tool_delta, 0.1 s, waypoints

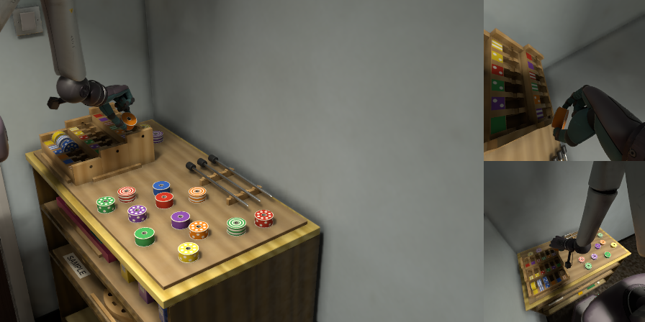R -321 620 1441, 42 87 25, 7 -31 95, 27, tips 15 17 124, 15 73 126, 7 44 66, -10 41 59, -21 41 53. Base. Camera 784, 0 46 89, 100 0 0

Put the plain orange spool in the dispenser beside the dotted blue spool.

R568503456501521527486t500507499i501494498m500500500r500500500l500500500 B500499500
